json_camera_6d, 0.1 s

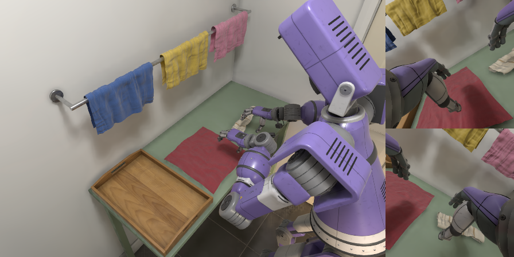R 286 -21 1304, -32 57 76, -70 -68 21, 78, tips 15 1 125, 21 93 125, 4 93 125, -13 94 122. L 175 70 1209, -21 47 86, 70 68 -20, 80, tips 15 0 125, 22 -95 125, 4 -94 125, -12 -95 122. Base. Camera 972, -2 -74 -68
{"right": {"position": [0.286, -0.021, 1.304], "rotation": [-0.631, 0.467, -0.619, -0.705, -0.679, 0.207], "gripper": 0.078, "thumb": [0.015, 0.001, 0.125], "index": [0.021, 0.093, 0.125], "middle": [0.004, 0.093, 0.125], "ring": [-0.013, 0.094, 0.122]}, "left": {"position": [0.175, 0.070, 1.209], "rotation": [0.676, -0.560, 0.478, 0.705, 0.681, -0.199], "gripper": 0.080, "thumb": [0.015, 0.000, 0.125], "index": [0.022, -0.095, 0.125], "middle": [0.004, -0.094, 0.125], "ring": [-0.012, -0.095, 0.122]}, "base": [0.000, 0.000, 0.000]}

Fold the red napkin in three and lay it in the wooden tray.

{"right": {"position": [0.284, -0.007, 1.291], "rotation": [-0.630, 0.470, -0.618, -0.701, -0.686, 0.193], "gripper": 0.080, "thumb": [0.015, -0.001, 0.124], "index": [0.021, 0.094, 0.125], "middle": [0.004, 0.094, 0.125], "ring": [-0.013, 0.095, 0.122]}, "left": {"position": [0.169, 0.089, 1.192], "rotation": [0.677, -0.561, 0.477, 0.702, 0.688, -0.187], "gripper": 0.085, "thumb": [0.015, 0.003, 0.125], "index": [0.021, -0.097, 0.125], "middle": [0.004, -0.097, 0.125], "ring": [-0.012, -0.098, 0.122]}, "base": [0.000, 0.000, 0.000]}
